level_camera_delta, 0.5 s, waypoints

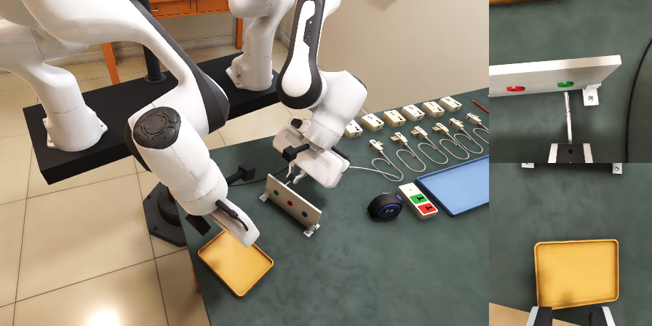R -11 535 349, 33 94 8, 68 -18 -71, 29. L 161 600 538, -43 82 -37, -65 0 76, 0. Camera 650, 4 72 70, 100 -5 0

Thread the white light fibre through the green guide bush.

R500500500 L493499492500500500499
